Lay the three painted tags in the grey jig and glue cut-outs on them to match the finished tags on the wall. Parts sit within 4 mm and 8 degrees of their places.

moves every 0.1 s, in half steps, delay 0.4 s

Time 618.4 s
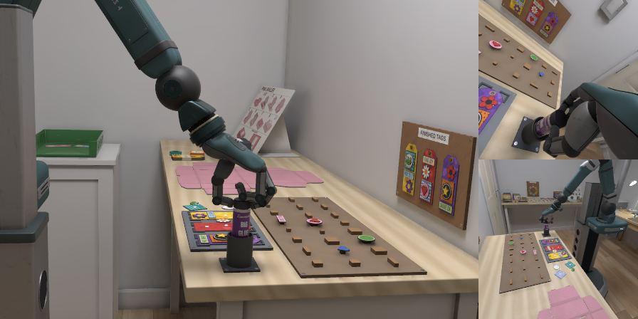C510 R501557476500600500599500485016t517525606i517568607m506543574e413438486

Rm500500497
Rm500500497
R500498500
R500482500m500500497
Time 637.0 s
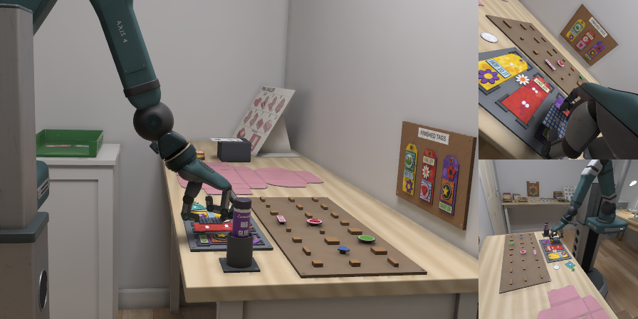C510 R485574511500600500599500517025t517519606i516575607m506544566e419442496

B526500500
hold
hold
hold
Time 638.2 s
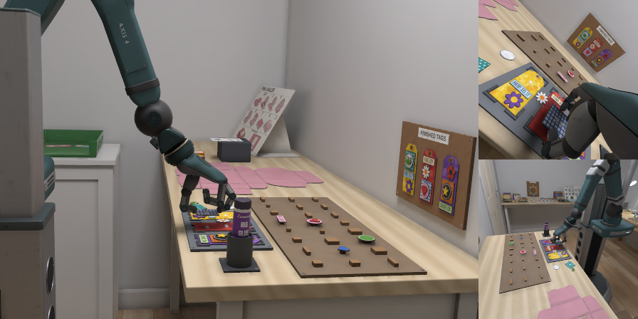C510 R483574526500600500599500517025t517519606i516575607m506544566e417442512

R499508502t499502500i500497500
R500504500t500501500i500499500
Rt500499500i500501500
Rt499497501i499504500
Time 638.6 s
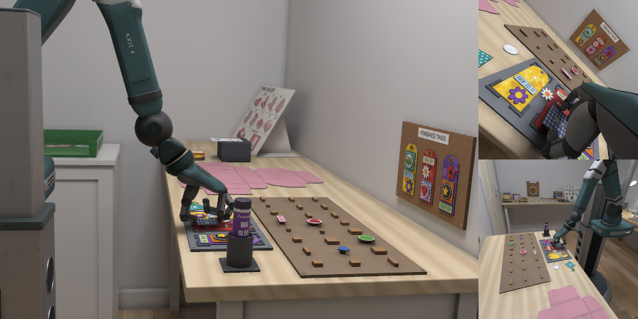C510 R483579527500600500599500517025t517519606i516575607m506544566e423445513

Rt500496502
Rt500497501i500503501m500500503
Ri500501501m500500505
Rt500499500m500500506
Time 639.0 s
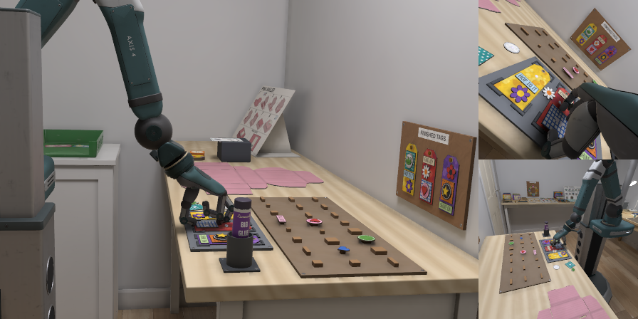C510 R483580527500600500599500517025t516519607i516575608m506544566e424445513

Rm500500505
hold
hold
R500492500
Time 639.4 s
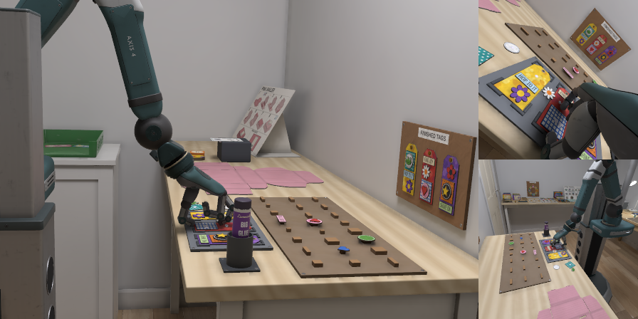C510 R483580527500600500599500517031t516515608i516579608m506543569e424445513

R500484500t500504499i500495499
R504470506500498500500t500505498
R511462517500494500500
R525472537498488499500t501504499i501497500
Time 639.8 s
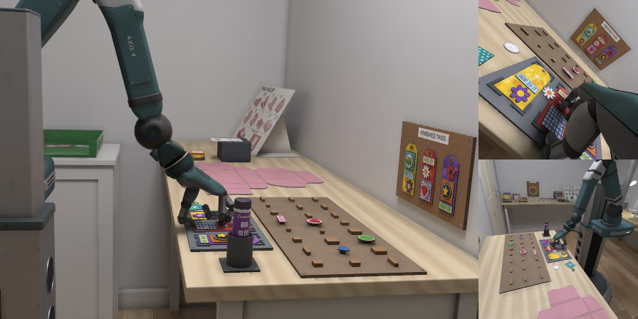C510 R483580527500600500599500517031t516515608i516579609m506543574e424445513

R535488554496484500500t500501500i500498500
R536498552496484500500t500502500i500498500
R525502541498488499500t500501500i500498499
R512500524i500499500
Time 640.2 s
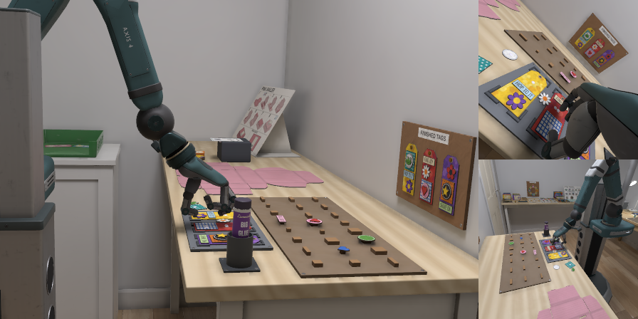C510 R484574529501600500598499519025t516519606i516574608m506543574e418442513

Rt500501500i500498500
Ri500501500
Ri500501500
R500502500i500501500
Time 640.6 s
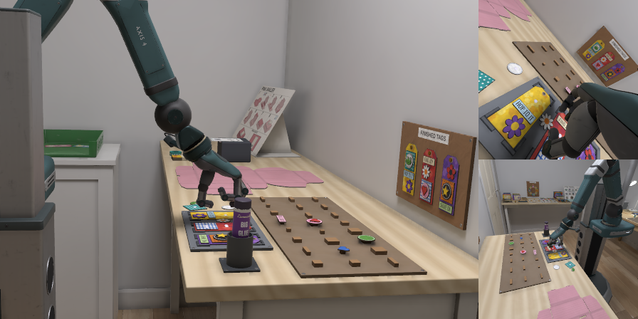C510 R491573538501600497596500529021t516521606i517572608m506543574e421444517

R500512500498498499500
R500522500
R502526501498498499500
R502526501498498499500
R502522501
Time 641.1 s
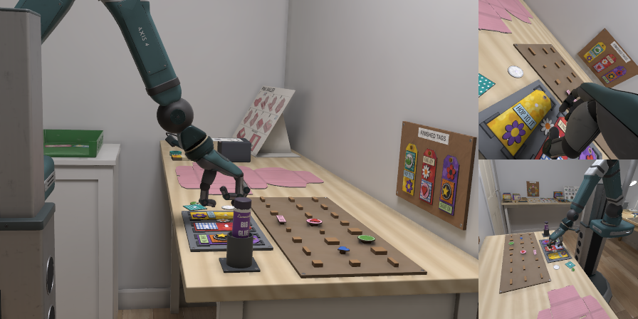C510 R491573539501600497595500530020t516522606i517572607m506543574e421444517

R500520500
R500514500
R500510500
hold
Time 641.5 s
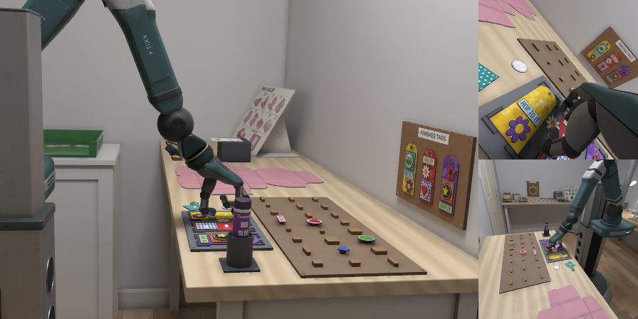C510 R492579539501600496595500532020t516522606i517572607m506543574e426447518

hold
Rt501505500i500496501
hold
Ri501495500
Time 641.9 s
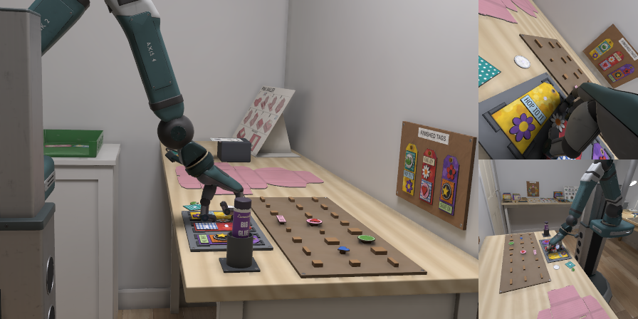C510 R492582539502600496595500532020t516522606i517572607m506543574e428449519

Ri501495500
Ri500495500
Rt500499500i500500501
Rt500500499i500499499m500500499
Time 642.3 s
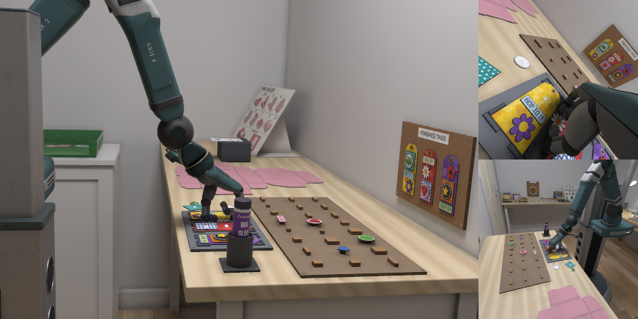C510 R492582540502600496595500532015t517526606i517569608m506543574e428449519

Ri500499499m500500497
Rt500502499i500497499
Rm500500497
Rm500500497
Rm500500497
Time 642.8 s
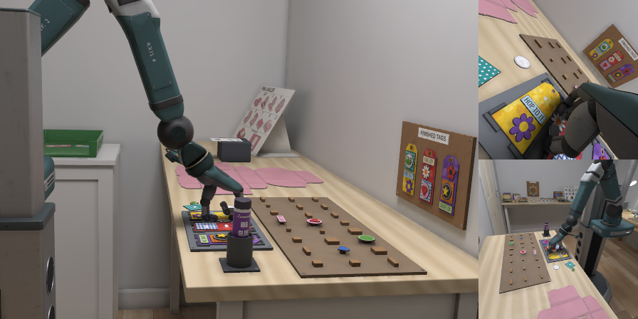C510 R492582539502600496595500532013t517526606i517566607m506543573e428449519

Rm500500497
R500500500m500501498
R500494500
R500484500
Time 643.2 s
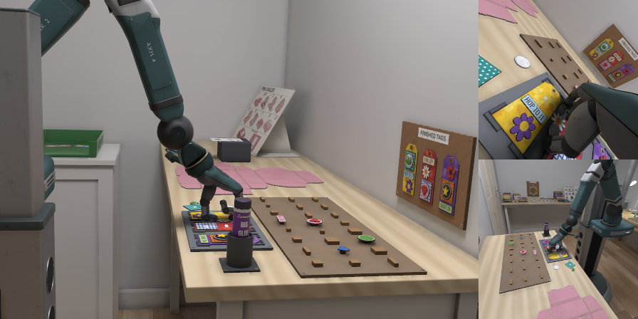C510 R492582539502600496595500532013t517527606i517566607m506544569e428449519

R500468504
R497458514502498501500
R493466536504496501500
R491482557506494502500
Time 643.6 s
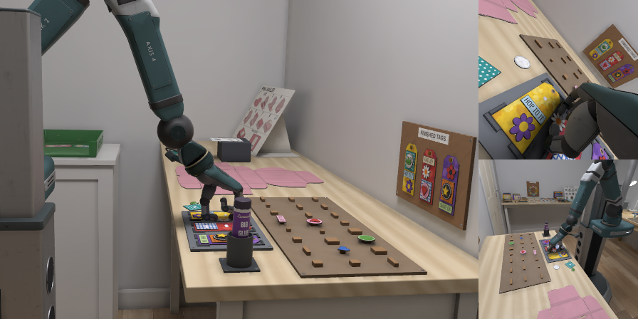C510 R492581539501600496595500532013t517527606i517566608m506544567e428449519

R491496557506494502500
R492502544
R495502526504498501500
hold
